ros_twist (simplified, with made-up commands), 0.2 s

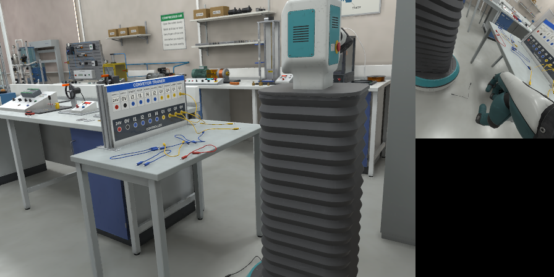R 173 -572 845, -8 5 -100, 56 83 0, 18, tips 16 23 107, 17 70 108, 6 43 75, -10 40 66, -22 39 60. Base. Camera -417 1293 1256, 54 -81 -25, -84 -54 -6

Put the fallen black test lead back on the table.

twist: {linear: {x: -0.002, y: 0.002, z: 0.003}, angular: {x: 0.00, y: 0.00, z: 0.00}}
gripper: {position: 0.018}
thumb: {thumb_x: 0.000, thumb_y: 0.000, thumb_z: 0.000}
index: {index_x: 0.000, index_y: 0.000, index_z: 0.000}
middle: {middle_x: 0.000, middle_y: 0.000, middle_z: 0.000}
ring: {ring_x: 0.000, ring_y: 0.000, ring_z: 0.000}
little: {little_x: 0.000, little_y: 0.000, little_z: 0.000}
cmd_vel: {linear: {x: -0.048, y: 0.014}, angular: {z: -0.20}}
